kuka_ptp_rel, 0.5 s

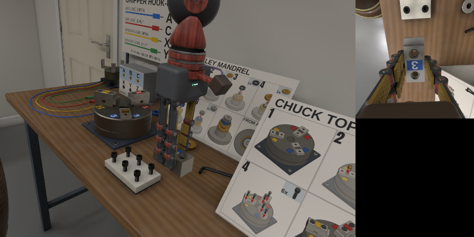R joints 68 14 30 89 0 46 -134, 243 -533 150, 0 0 -100, 92 -40 0, 35. Torso joints 253. Camera -149 -656 408, 87 28 -41, 35 -93 11

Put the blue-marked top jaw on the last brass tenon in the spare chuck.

PTP_REL {A1 -12.99, A2 -7.95, A3 -0.11, A4 6.44, A5 -0.18, A6 1.55, A7 23.99}
GRIP(0.4)
